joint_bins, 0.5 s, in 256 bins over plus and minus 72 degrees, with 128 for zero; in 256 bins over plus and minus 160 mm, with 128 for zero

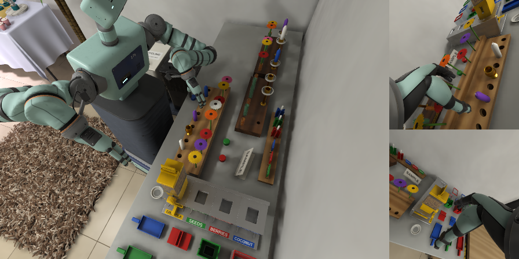R joints 44 126 -12 114 137 -75 51, 429 -367 391, -2 6 -100, 100 -2 -2, 81, tips 13 -10 103, 18 89 104, 3 90 105. L joints 59 35 -38 135 93 -141 113, 422 61 175, 1 0 -100, -95 31 -1, 68, tips 12 1 104, 17 -80 105, 3 -79 105. Torso joints 192. Base. Camera 793 -448 898, -34 43 -84, 85 53 -7

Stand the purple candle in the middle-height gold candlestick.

128 128 128 128 128 128 128 255 128 128 128 128 128 128 128 128 128 107 121 121 125 89 147 103 217 128 128 128 128 128 128 128 128 128 128 128 128 128
